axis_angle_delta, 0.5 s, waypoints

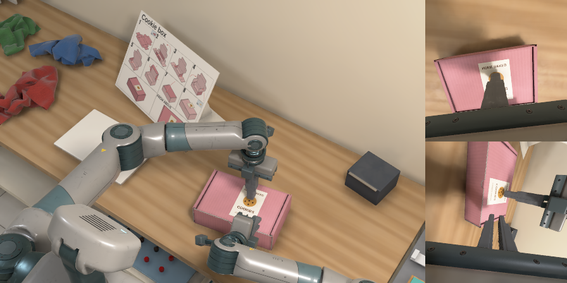R 583 -100 136, 82 4 -57, 57 3 82, 11. L 693 -38 100, 0 0 -100, 5 -100 0, 0. Base. Camera -335 -474 1581, 58 32 -75, 46 -89 -2

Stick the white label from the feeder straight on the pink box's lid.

right position: 3.9 -11.6 5.2; rotation: -0.05 1.00 0.00 20.9; gripper: 4.6
left position: -1.7 -0.1 -0.8; rotation: -0.27 0.95 -0.14 0.3; gripper: 0.0
base: 0.0 0.0 0.0
